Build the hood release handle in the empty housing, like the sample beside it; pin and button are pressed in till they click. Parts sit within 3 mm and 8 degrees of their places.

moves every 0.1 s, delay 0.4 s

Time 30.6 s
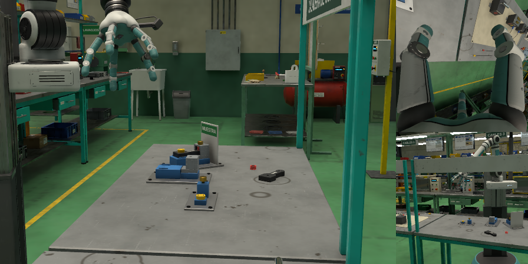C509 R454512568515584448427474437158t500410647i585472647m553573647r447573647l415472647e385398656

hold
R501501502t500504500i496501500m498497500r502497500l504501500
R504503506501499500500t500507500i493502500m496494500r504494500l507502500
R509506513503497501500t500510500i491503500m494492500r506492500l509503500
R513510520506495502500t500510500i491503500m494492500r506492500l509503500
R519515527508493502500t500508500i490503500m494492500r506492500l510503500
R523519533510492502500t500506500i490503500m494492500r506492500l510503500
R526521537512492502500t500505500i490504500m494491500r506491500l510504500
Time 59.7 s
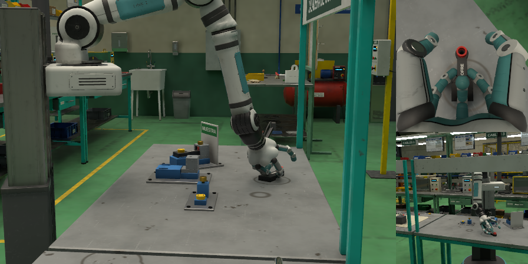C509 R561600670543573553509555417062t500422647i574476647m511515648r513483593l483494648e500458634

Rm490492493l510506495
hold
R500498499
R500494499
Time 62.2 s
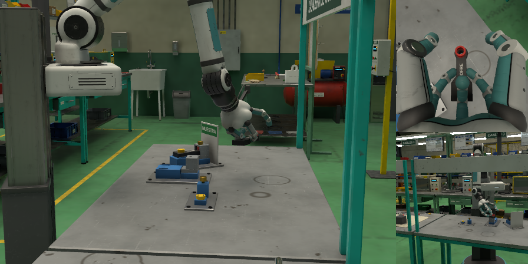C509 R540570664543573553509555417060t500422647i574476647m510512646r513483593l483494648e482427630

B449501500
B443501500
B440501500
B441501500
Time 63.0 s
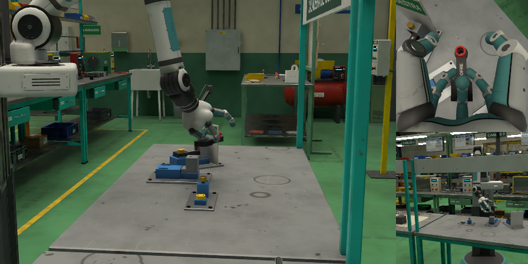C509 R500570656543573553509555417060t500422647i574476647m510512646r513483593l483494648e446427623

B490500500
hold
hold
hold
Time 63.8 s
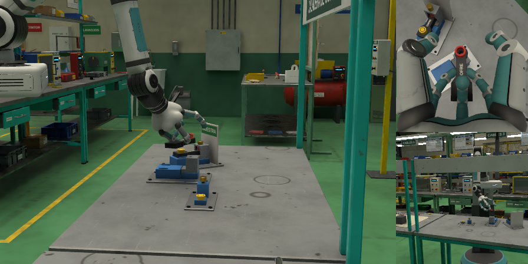C509 R488570653543573553509555417060t500422647i574476647m510512646r513483593l483494648e430427620

R490503508500511500500
R487504510500516500500
R485505510500520500500
R486504509500522499500
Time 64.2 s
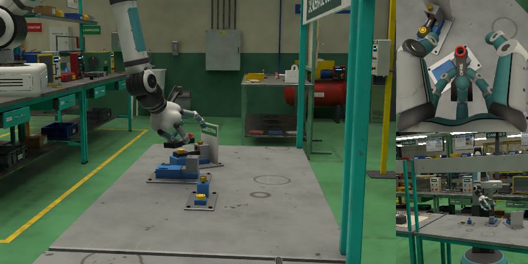C509 R485571654546573550503555417060t500422647i574476647m510513646r513483593l483494648e429427621

R487504509500523499500
R487505509500524500500
R486505510500525500500
R486506510499526500500
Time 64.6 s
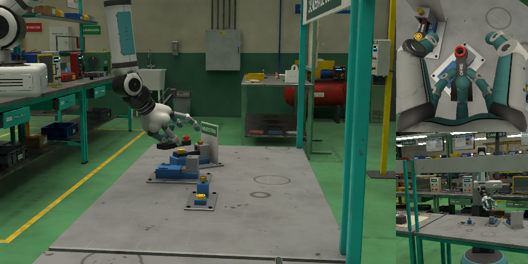C509 R481573658557573537482555419060t500422647i574476647m510512646r513483593l483494648e428427632

R486508510499526500500
R489510508500523500500
R492513505500519500500
R495516503500512499500
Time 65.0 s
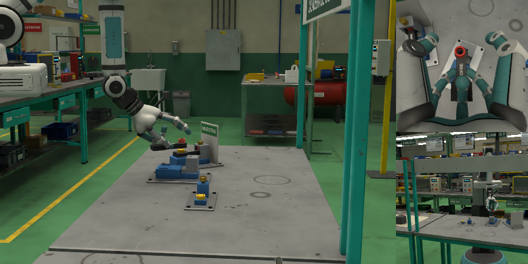C509 R475576662567573513453555431060t500422647i574476647m510512646r513483593l483494648e424429649

R496519501500505499500
R498517500500502500500
R499512499
R499506499
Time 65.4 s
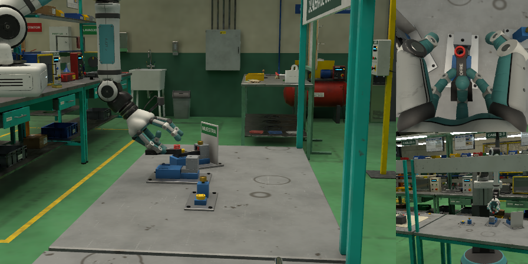C509 R471582665568573494436555446060t500422647i574476647m510512646r513483593l483494648e421435663

R499502499
hold
hold
hold
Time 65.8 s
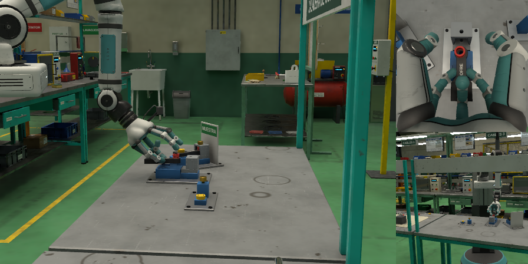C509 R471588665568573493435555447060t500422647i574476647m510512646r513483593l483494648e423440666

hold
hold
R500499499
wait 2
R500499498
R502500498502500500500
R505501498503500501500
R507502497505500501500
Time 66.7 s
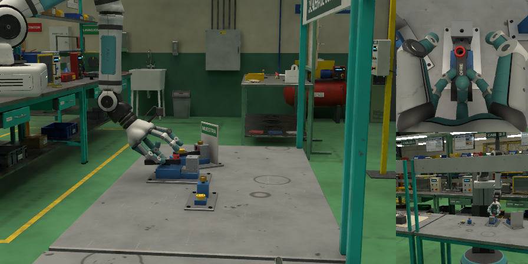C509 R471588665568573493435555447060t500422647i574476647m510512646r513483593l483494648e424441666

R508503497506501501500
R508504497
R507503498501500500500
R508501498
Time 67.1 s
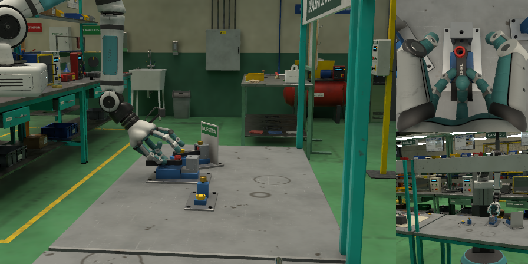C509 R474589665567574497434557451060t500422647i574476647m510512646r513483593l483494648e426441663

R511500497
R512499497
R511499497
R509498498
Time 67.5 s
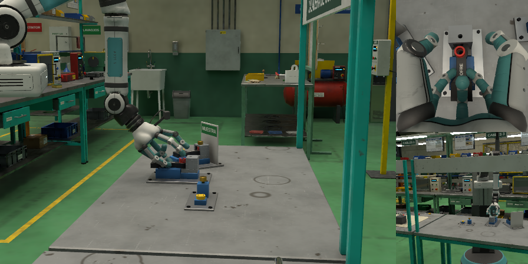C509 R477591664567575498434558452060t500422647i574476647m510512646r513483593l483494648e428442661

R506498498
R503498499
hold
hold
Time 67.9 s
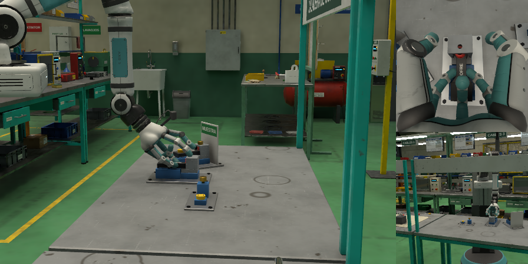C509 R482591663567575498434557452060t500422647i574476647m510512646r513483593l483494648e430443658

Rt500516500i487504501m506507500l490497500
Rl491497500
Ri488504500m506507499l491497499
Ri493503499m505508500l495498500
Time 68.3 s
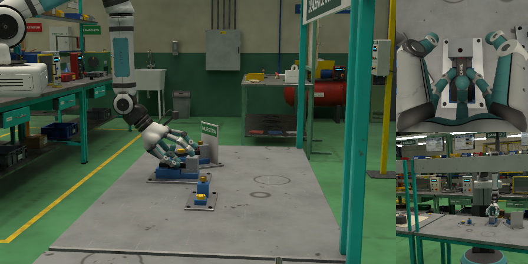C509 R483590663567575498434558452060t500422647i574476647m510513646r513483593l483494648e430443658

Rm502504501l499500500
Rm500502501l501501500
Rm499499501
hold
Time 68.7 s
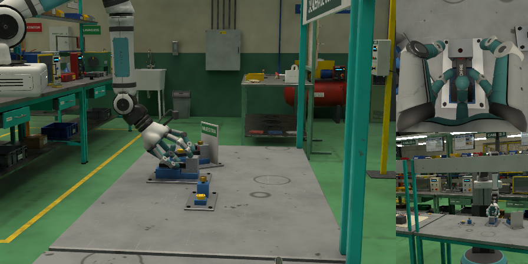C509 R483590664567574498434558452056t500438647i560480647m516520645r513483593l474491647e430443658

hold
R499495498
R499489498
R499483499
R499480499
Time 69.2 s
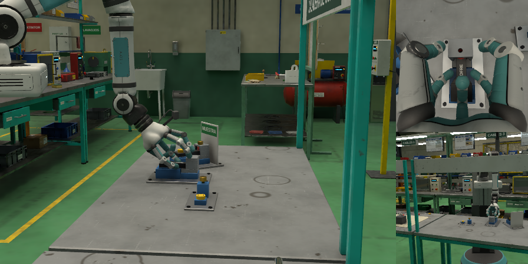C509 R483590664567574498434558452057t500438647i558481646m516521647r513483593l474492647e430443658

R500483499
R500489499
R499495499
hold
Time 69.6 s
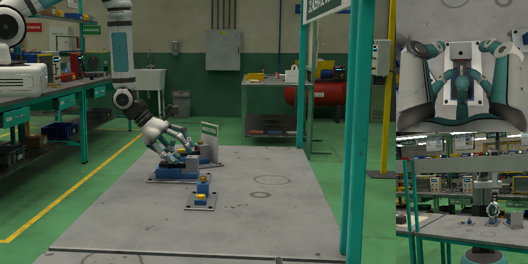C509 R483584663567574498434558452057t500438647i558481646m516521647r513483593l474492647e427437656

hold
R500494499t500501500i498500500m504505500r493508523l494498500
R500489497501500500500t500505500i495501500r468543553
R502486490502501502500t500508500i492503500
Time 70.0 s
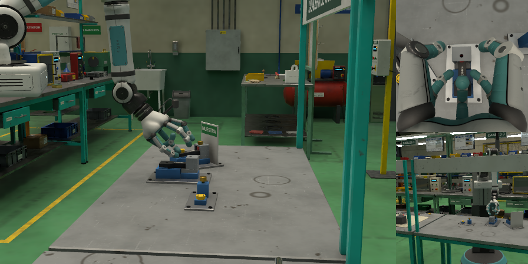C509 R483581663567575498434558452057t500438647i558481646m516521647r513483593l474492647e426434655

R506485482502501505500t500510500i490503500
R510486471503502509500t500511499i489504500
R514489462504502512500t500511500i489504500
R517493456504500516500t500511500i489504500
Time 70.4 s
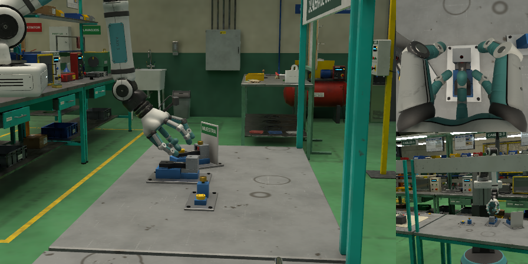C509 R484578662566575498433557453053t500443647i554482646m519526647r492511639l469490647e424431653

R517495454503498518500t500511500i489504500
R513496464501497514500i490503500
R507498478501497509500t500509497i488503496m492490495r507490496l513504495
R505500484500498507500t500501500i499500500m500501500r500501501l500500499
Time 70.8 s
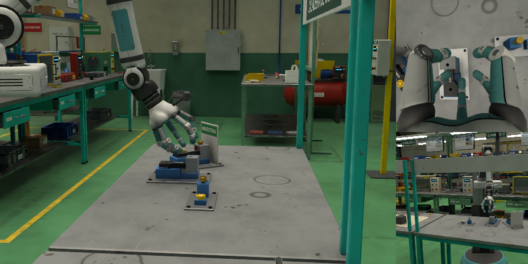C509 R490574647551586501423546457056t500457647i541487647m520526647r481526646l469490647e424424636

R505501482499498507500t500502501i500500501r498502501l498499501
R505500482499498507500t500509497i487504495m494492495r506491495l510503495
R506499481499498507500t500500501i500500501m502502501r498502501l497499501
R510501472499496511500t500499500
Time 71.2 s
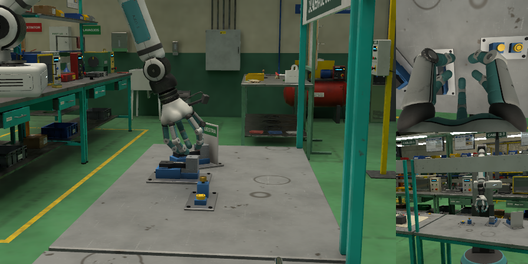C509 R494573635536593504418533454042t500466645i530490645m516522645r484522645l475492645e426424627

R514504462498493515500t500496502i507498503r495507503
R515506462497494514500m502503501
R512508467497496512500
R508511477497497509500
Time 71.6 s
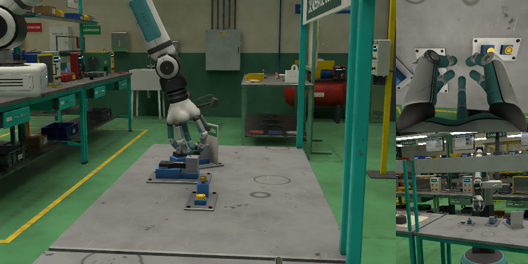C509 R497574626522597504416521449044t500468646i528491646m517524646r483523646l472491645e429426621

R505513485498497506500
R502511493499498503500
R500508498499499501500
hold
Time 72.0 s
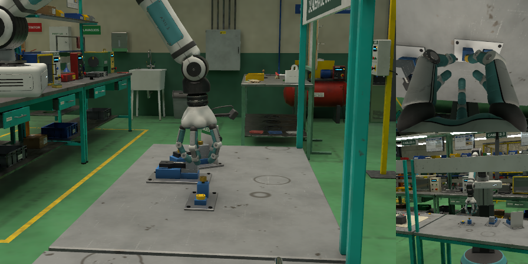C509 R503579611502600501418502442050t500467647i531490647m519526647r481526647l469490646e436436615

hold
R499499500
hold
hold
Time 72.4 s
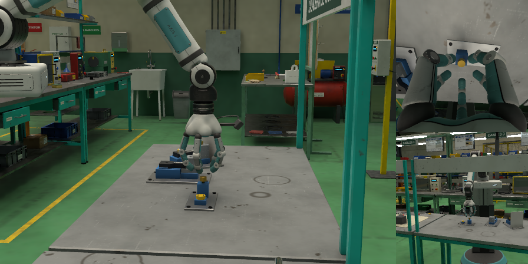C509 R503582610500600500419500441050t500467647i531490647m519526647r481526647l469490646e439440614

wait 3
R499499500
hold
hold
R498505500t500504500i497501500m498497500r502497500l503501500
R498511501t500505500i495502500m497496500r503496500l504501500
R499514501t500506500m497496500r503496500l504501500
R499513500t500505500i495502500m497496500r503496500l504501500
R499509500t500505500i495501500m497496500r503496500l504502500
